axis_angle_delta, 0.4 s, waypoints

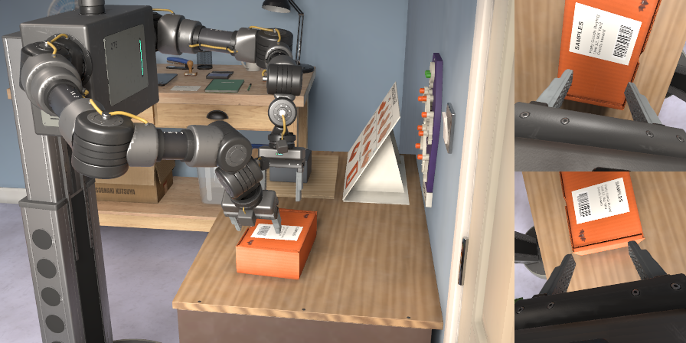R 529 -214 143, 1 58 -82, 100 2 3, 80. L 533 -19 137, 3 -21 -98, -100 -2 -2, 78. Base. Camera 902 -1485 785, -26 90 -36, 96 27 -2

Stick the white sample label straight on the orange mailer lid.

right position: -1.4 -6.3 3.3; rotation: 0.74 -0.67 -0.04 0.6
left position: -1.4 9.0 2.3; rotation: 0.16 0.98 -0.13 0.4
base: 0.0 0.0 0.0
